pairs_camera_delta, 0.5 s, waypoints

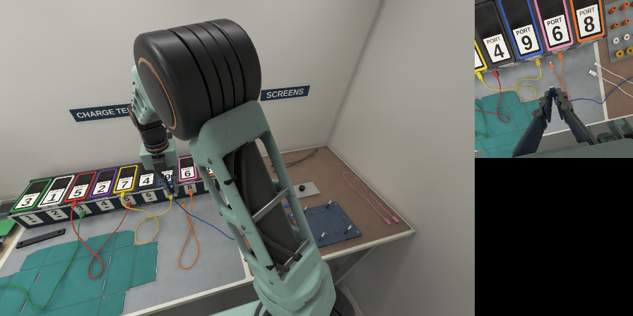R -226 105 657, 1 76 65, 97 -16 19, 11. Base. Camera 698, 0 -76 -65

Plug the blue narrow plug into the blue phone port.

position x=-52 y=+11 z=+82 rotation rx=+0.5 ry=-0.4 rz=+0.4 grip=-11
